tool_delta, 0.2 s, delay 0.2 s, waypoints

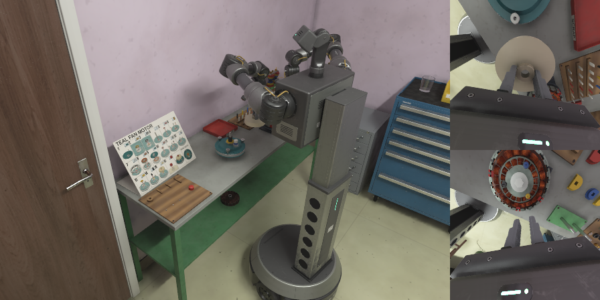R 403 937 1979, 0 100 -1, 1 1 100, 19. L 178 934 1784, 0 100 0, -25 0 97, 35. Base. Camera 1121, 0 55 84, 100 0 0

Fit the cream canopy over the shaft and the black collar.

R499499499499500501500 L499500499500500500492 B504500576
